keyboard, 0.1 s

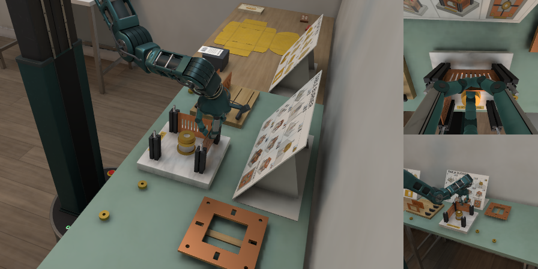R 63 647 827, -3 100 1, -75 -1 -66, 0, tips 0 -6 150, 5 3 151, -9 5 152. Base. Camera 768, 3 62 78, 100 -5 0

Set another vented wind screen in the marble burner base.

> f4 z40
